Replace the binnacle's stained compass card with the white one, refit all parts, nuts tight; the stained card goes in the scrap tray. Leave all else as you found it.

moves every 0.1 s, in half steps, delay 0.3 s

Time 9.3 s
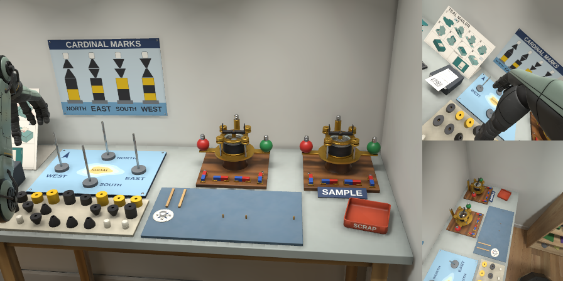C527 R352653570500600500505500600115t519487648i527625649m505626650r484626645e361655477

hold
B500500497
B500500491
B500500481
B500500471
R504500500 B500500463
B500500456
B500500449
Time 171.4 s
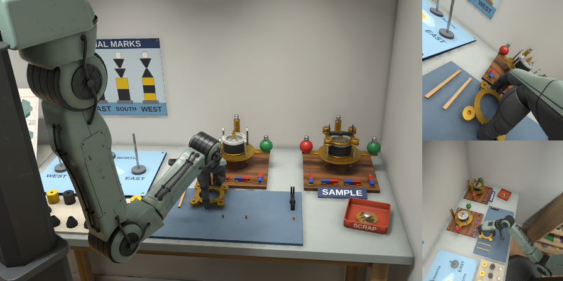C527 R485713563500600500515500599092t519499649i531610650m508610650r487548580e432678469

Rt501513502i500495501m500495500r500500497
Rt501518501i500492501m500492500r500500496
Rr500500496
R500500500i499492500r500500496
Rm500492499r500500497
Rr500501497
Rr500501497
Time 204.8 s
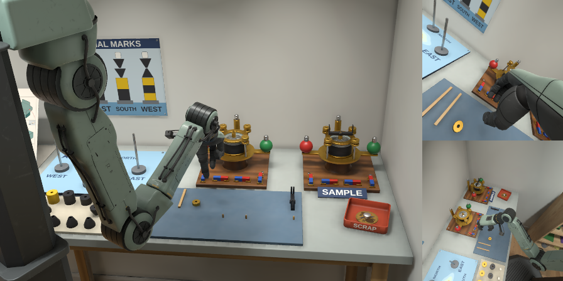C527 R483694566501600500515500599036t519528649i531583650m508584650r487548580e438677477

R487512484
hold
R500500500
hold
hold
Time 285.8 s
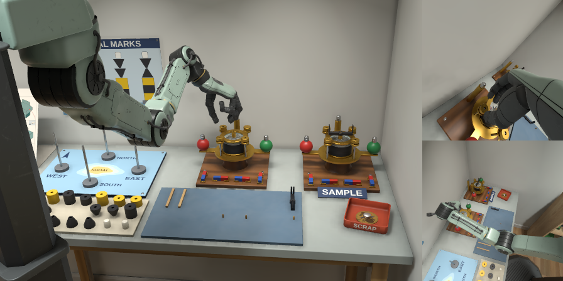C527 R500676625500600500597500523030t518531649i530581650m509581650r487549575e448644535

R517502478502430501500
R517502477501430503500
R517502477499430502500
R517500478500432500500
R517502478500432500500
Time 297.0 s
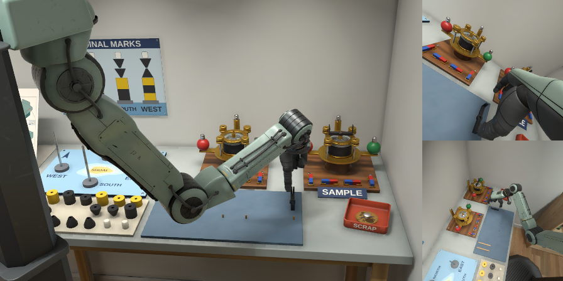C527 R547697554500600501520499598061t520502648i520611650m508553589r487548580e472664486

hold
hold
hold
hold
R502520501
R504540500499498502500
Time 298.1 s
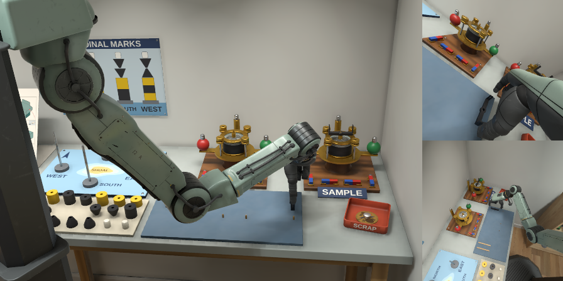C527 R549708552499600500514500599063t520500649i520612650m508553589r487548580e473664485

R500506500
hold
hold
Rt500504500i500495500
Rt500505500i500494500
Rt500505500i500494500
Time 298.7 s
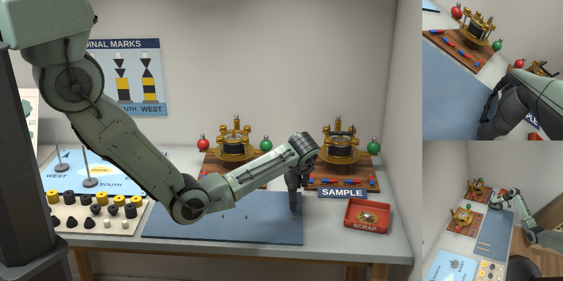C527 R549712552500600500515500599063t520500649i520612650m508553589r487548580e473664484

Rt500505500i500494500
Rt500505500i500494500
Rt500505500i500494500
Rt499500500i500498500
Rt500504500i500495500m500500499r500500499
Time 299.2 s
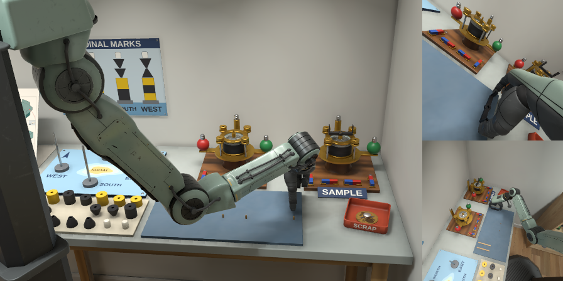C527 R549712552500600500515500599052t520507649i520603650m508553589r487548580e473664484

Rt500508500i500491500m500499496r500500497
Rt501511500i501489500r500500496
R500488500m500500496r500500496
R500468500t500512500i501489500m500500496r500500496
R491452514500508500500m500500496r500500497
R476442536500524500500m500500496r500501497
R462438554500538500500t501512500m500500496r500501497
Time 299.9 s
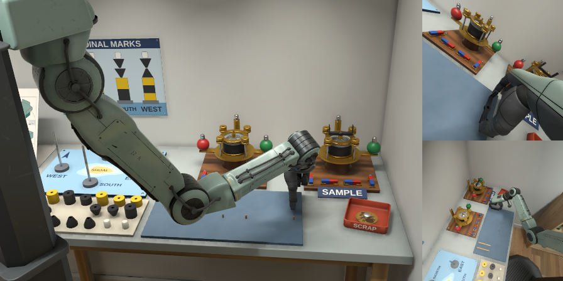C527 R549709552500600500515500599049t520508649i520600650m508552584r487548575e473664484

R459438564500546500500
R455438569500548500500m500500497r500501497
R455440569500550500500
R457440569500550500500m500501498r500501498
R456440571500550500500
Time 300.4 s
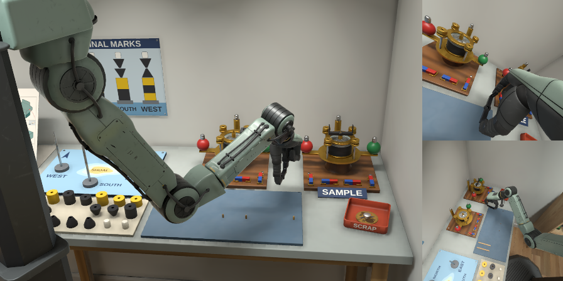C527 R541694564500600500544500590049t519509649i519601650m508552579r487549571e467666488

R452446572500552500500m500502499r500502499
R450452575500554500500
R450462577500556500500
R448472581500558500500
R446480580498558499500
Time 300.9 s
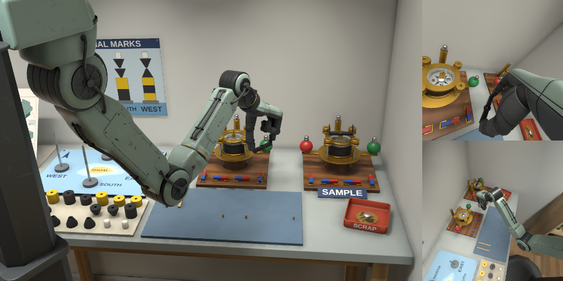C527 R528678584500600500582500558049t519509649i519601650m508554576r487551568e460664502

R449484579498556499500
R452490576500552500500
R458500567500548500500
R466512549500536500500
R485522524502518501500
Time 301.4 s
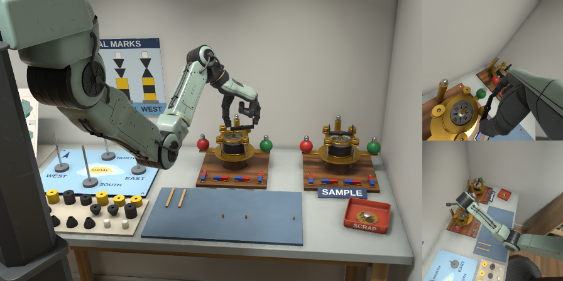C527 R513671606500600500600500506050t519509649i519601650m508554576r487552568e454651525

R496526505
hold
hold
hold
hold
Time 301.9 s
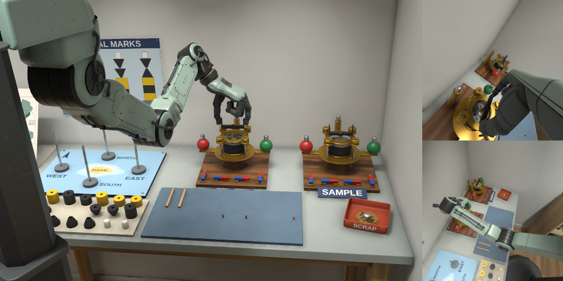C527 R507676615500600500599500484050t519509649i519601650m508555576r487552568e451641537

hold
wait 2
R503512499
R503524499
R501524498
R500516500
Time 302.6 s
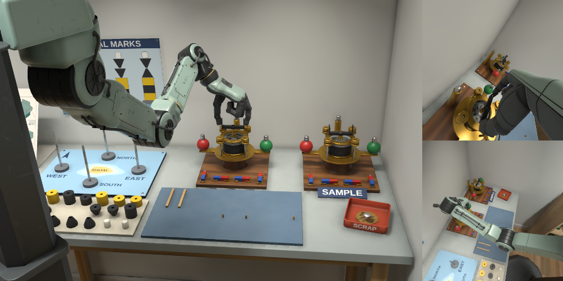C527 R508676615500600500599500484050t519509649i519601650m508554576r487552568e451642536

R500508500
hold
hold
R500500500t501509500i501491500
Rt500503500i500497500
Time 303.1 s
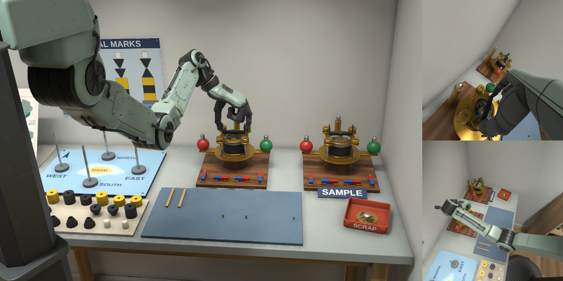C527 R508680615500600500599500484050t519509649i519601650m508555576r487552568e451643536

Rt500499500i500501500
R500498500
R500496500t500499500i500501500
R500490500t500499500
R500474500t500497500i500503500
R500456500500498500500t500494500i500508500m500499504r500499503
R501442496500492500500t500493500i500508500m500498508r500499506
R502440488498482499500t500496500m500498509r500499506
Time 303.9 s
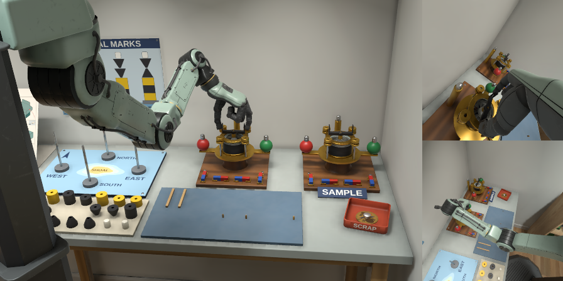C527 R508679615500600500599500484053t519507649i519603650m508555576r487552568e451642536

R504452478498466499500t500499500m500499508r500499506
R503466469500454500500m500500505r500498505
R505470463500444500500m500500503r500498505
R507470460500436500500m500500502
R505468457500432500500
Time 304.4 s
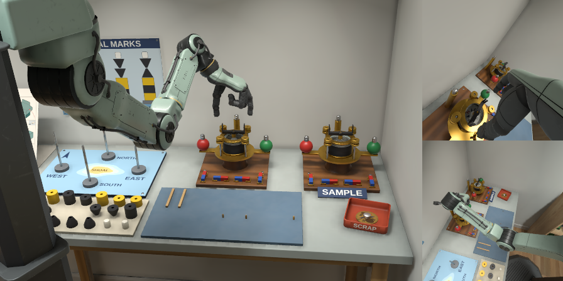C527 R508665611500600500600500504062t519500649i519611650m508552587r487550575e452646532

R505468457499432502500
R506470462499440502500
R506476468499450502500
R503486480499466502500
R501494492
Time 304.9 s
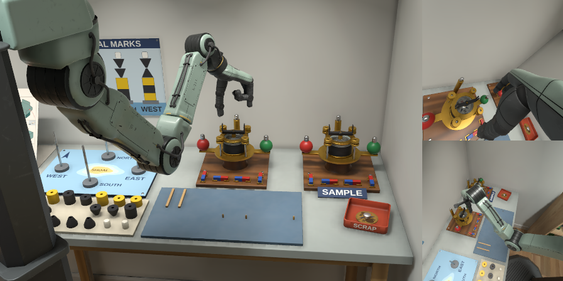C527 R510656600501600500579500561062t519500649i519611650m508552589r487548579e458654519

R500500500500498500500
hold
hold
hold
hold
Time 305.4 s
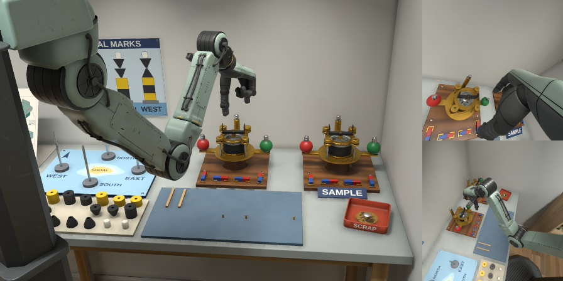C527 R510653596501600500565500576062t519500649i519611650m508552589r487548579e461655517

hold
hold
hold
hold
hold
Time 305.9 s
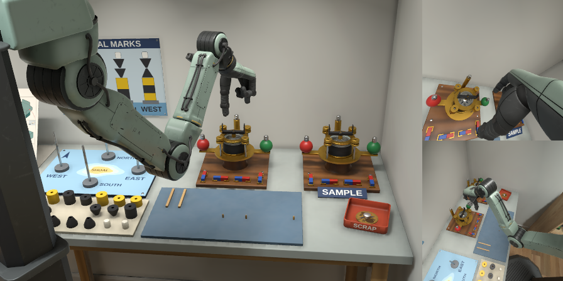C527 R510653596500600500565500576062t519500649i519611650m508552589r487548579e461655517

hold
hold
hold
hold
hold
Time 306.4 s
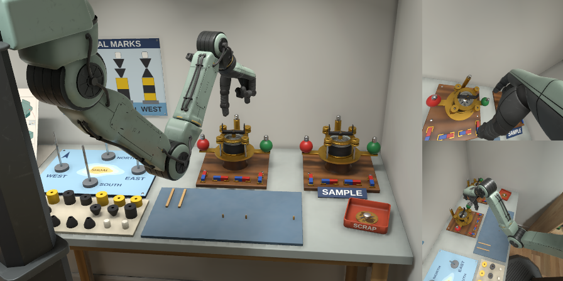C527 R510653596500600500565500576062t519500649i519611650m508552589r487548579e461655517

done
